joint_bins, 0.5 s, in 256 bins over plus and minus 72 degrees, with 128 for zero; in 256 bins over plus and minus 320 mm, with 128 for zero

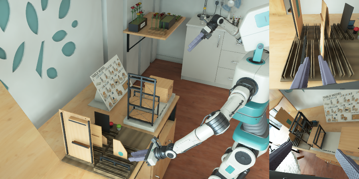R joints 97 47 -61 104 103 -73 -131, 505 -71 503, 38 65 -66, 35 -76 -55, 128. L joints 4 92 -57 87 -75 -21 2, 457 639 97, 83 17 -53, 26 -96 11, 26. Torso joints 380. Base. Camera -201 1577 1248, 49 -70 -52, -81 -58 2

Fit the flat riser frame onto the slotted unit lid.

128 128 128 128 128 128 128 255 128 124 128 112 97 126 148 52 128 128 128 128
